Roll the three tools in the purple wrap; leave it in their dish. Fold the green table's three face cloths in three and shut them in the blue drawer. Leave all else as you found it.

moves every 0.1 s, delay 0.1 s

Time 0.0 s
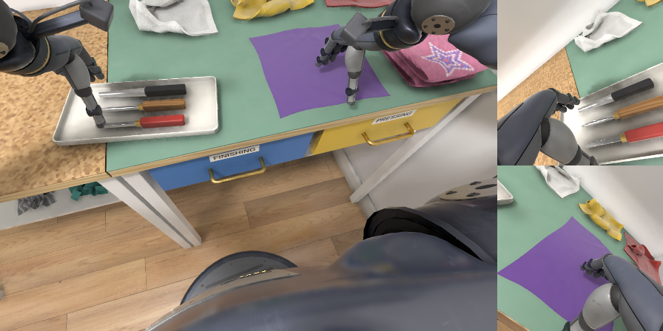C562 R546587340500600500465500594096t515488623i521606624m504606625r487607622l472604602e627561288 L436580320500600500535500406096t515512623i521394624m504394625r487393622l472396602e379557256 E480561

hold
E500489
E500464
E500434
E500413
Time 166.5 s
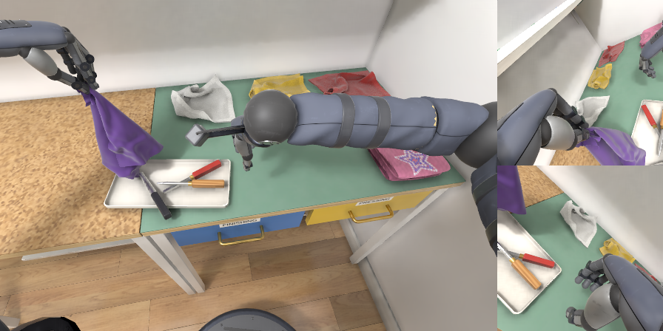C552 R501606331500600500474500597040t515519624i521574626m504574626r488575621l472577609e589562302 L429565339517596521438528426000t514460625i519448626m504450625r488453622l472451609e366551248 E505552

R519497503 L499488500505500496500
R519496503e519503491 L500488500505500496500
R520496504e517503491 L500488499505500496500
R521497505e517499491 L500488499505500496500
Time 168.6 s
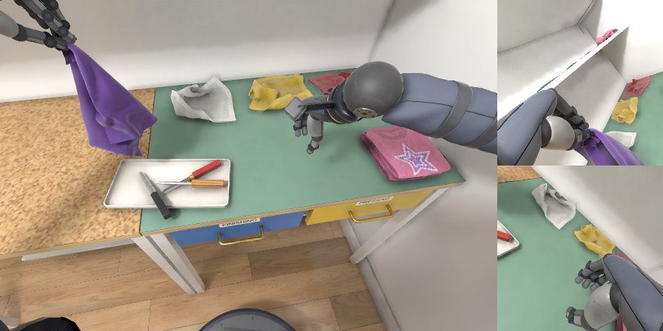C552 R534601339500600500474500597040t515519624i521574626m504574626r488575621l472577609e616560285 L430546340537582544448557437000t514460625i519448626m504450625r488453622l472451609e365554242 E505552

R508500505498502508500 L524500507
R508500505498502508500 L525500507
R507499504498501508500 L523500507
R506499504499501507500 L522500507
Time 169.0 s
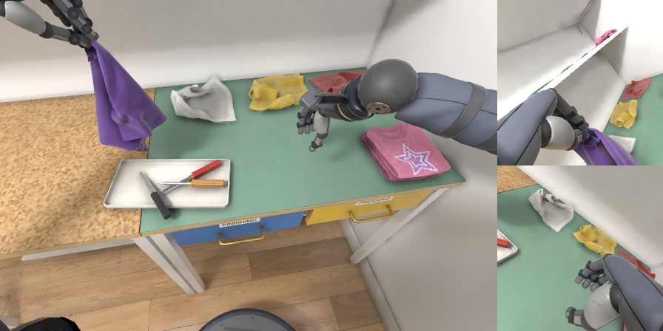C552 R536601341488599497477500597040t515519624i521574626m504574626r488575621l472577609e620562280 L440546343536582544447557437000t514460625i519448626m504450625r488453622l472451609e366550249 E505552

R507499505499502508500 L522500507e504489514
R507499505498502508500 L523500507
R507500505498502508500 L523499506
R507500505499501508500 L523501507
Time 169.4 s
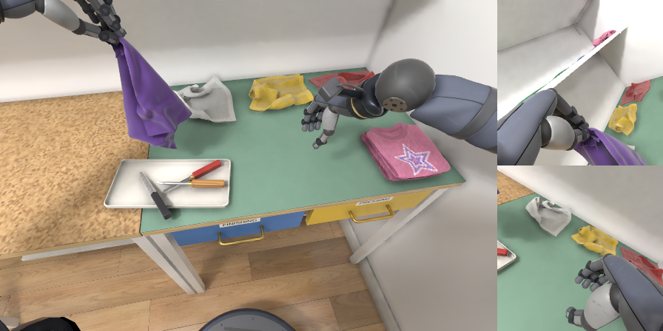C552 R538600343476597495479500598040t515519624i521574626m504574626r488575621l472577609e623564276 L450546346537582544447557437000t514460625i519448626m504450625r488453622l472451609e368546256 E505552

R506499505499501508500 L522500507
R506499504498502507500 L522500507
R507500504498502507500 L522501507
R506500505499502508500 L522501508
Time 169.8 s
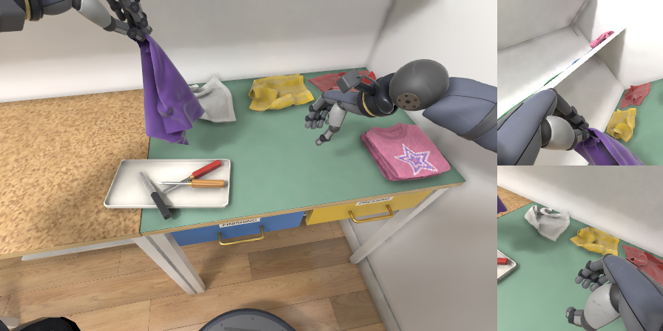C552 R541600345465593493481500598040t515519624i521574626m504574626r488575621l472577609e626565273 L460547349537582544447557437000t514460625i519448626m504450625r488453622l472451609e371542264 E505552

R507499505499503510500 L522500508
R507499505499504511500 L522500507e510487516
R507500504499504512500 L523500507
R507500505499504513500 L522500507
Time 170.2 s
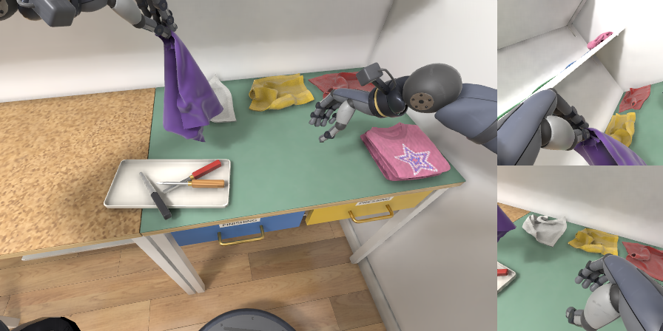C553 R543600347451587494486499599040t515519624i521574626m504574626r488575621l472577609e628568269 L469547353537582544447557437000t514460625i519448626m504450625r488453622l472451609e376537272 E505552

R507501505499505513500 L522502507
R506501505499505512500 L522502508
R506500505500505512500 L522501508
R506500505500505512500 L522501507
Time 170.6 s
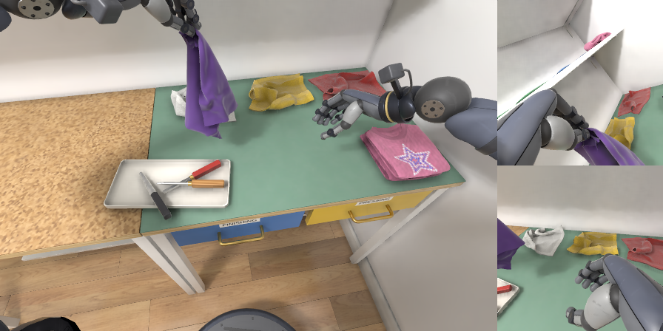C552 R545599349435576496493499600040t515519624i521574626m504574626r488575621l472577609e630571264 L479548356537582544447557437000t514460625i519448626m504450625r488453622l472451609e381534280 E505552

R506501504499505513500 L522501507
R506500504499505513500 L522502508
R506500505499505512500 L522502508e516494516
R506501505499504512500 L520502508e515494514
